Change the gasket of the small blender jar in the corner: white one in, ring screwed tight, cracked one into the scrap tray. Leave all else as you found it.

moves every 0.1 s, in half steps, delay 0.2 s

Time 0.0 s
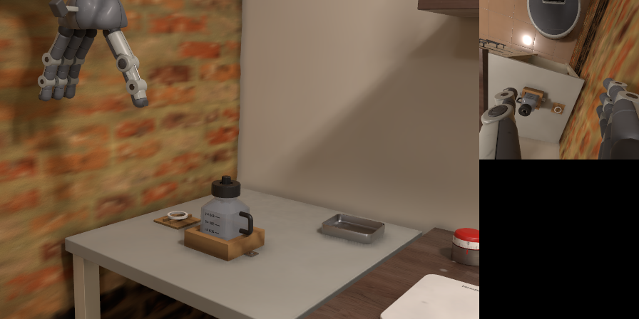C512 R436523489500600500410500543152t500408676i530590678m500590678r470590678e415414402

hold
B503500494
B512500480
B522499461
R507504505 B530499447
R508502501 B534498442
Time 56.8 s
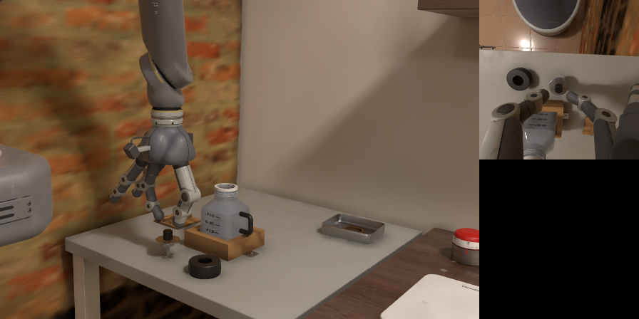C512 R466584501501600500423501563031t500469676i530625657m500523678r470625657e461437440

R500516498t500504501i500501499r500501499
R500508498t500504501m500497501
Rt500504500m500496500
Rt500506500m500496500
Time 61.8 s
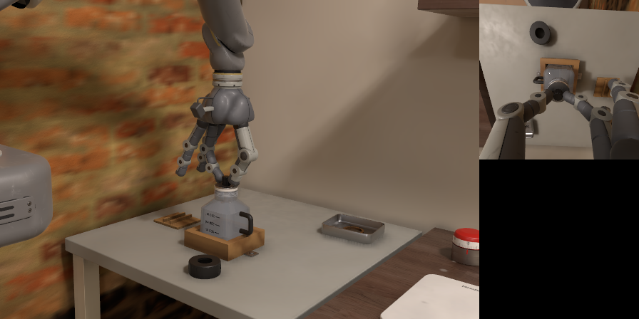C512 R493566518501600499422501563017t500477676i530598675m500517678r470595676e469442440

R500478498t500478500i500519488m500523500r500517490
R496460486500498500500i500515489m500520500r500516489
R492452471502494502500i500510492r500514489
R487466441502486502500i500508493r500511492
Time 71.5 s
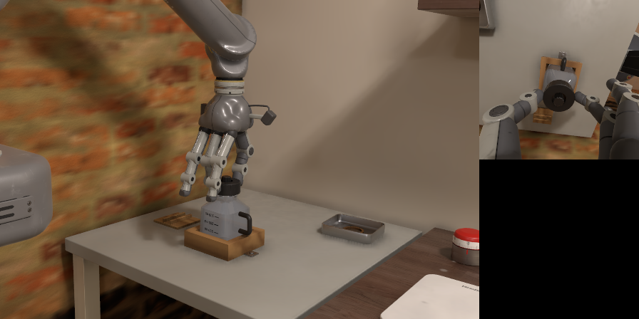C512 R494569518500600500448500415057t500458676i530595675m500539678r470598675e432446462

R502498500500398500500t500496500i500515492r500515491
R502498500500396500500i500520488r500516490
R500498500500396500500t500499500i500515490r500515490
R500500500500396500500i500511493r500512491
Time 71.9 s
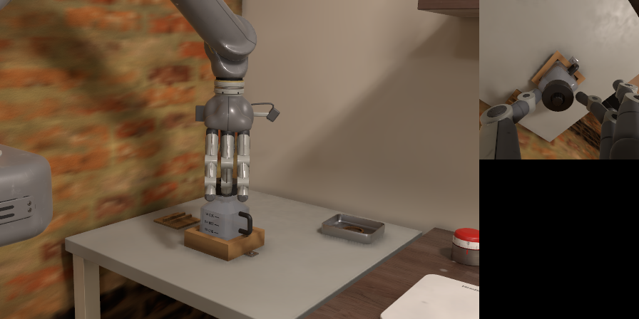C512 R494569518500600500502500400063t500455676i530604671m500542678r470606671e438444459

R500500500500394500500i500508494r500509492
R502500500500394500500i500505495
R502498500500396500500i500503497r500503497e539496477
R500498500500396500500
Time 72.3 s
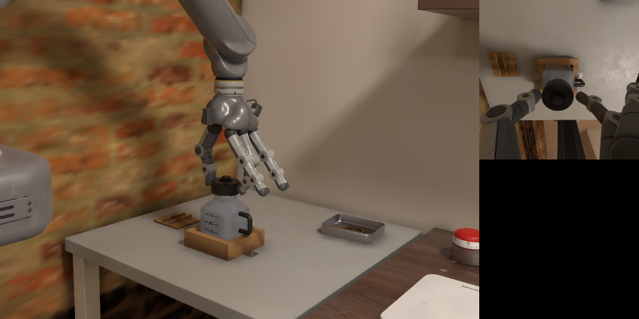C512 R494569518500600500580500440065t500454676i530622660m500543678r470621660e445442455

R500500500500396500500i500502499
R500500500500396502500
R500500502498396502500r500505496
R500500500500396500500
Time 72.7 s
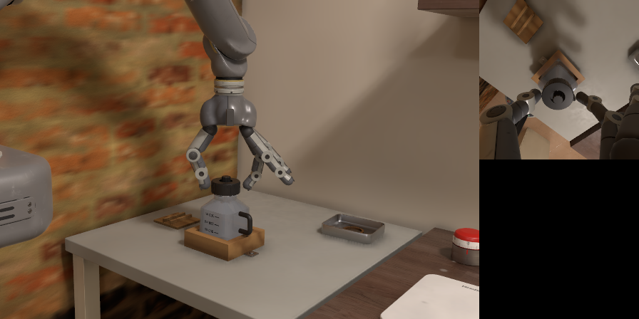C512 R494569518501600500599499517065t500454676i530625656m500543678r470621660e453441450

R498500500500396500500r500503497
R498498500500396500500
R500500500500396500500
R500502500500396500500
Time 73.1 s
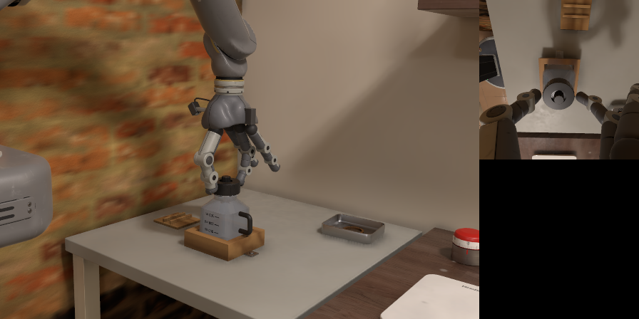C512 R494569518500600500556500583065t500454676i530625657m500543678r470625657e459441446

R500500500500396500500
R500498500500396500500
R500500498500394500500
R500500498498396500500
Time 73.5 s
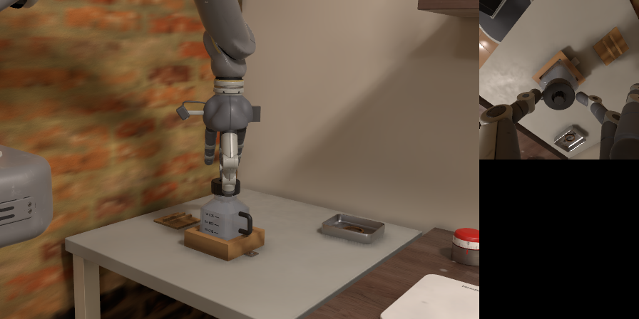C512 R494569518500600500480500598065t500454676i530625657m500543678r470625657e465442443

R500500498498396500500
R498500500500396500500
R498500500500396500500
R500500498500396500500t500501500m500499500
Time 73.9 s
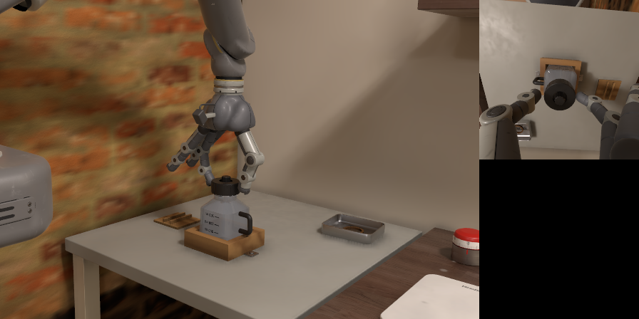C512 R494569518500600500421500561065t500454676i530625657m500543678r470625657e471444440

R502500500500418500500t500505500m500495500
R500500500500448500500
R500500500500474500500t500505500
Rt500505500m500501500
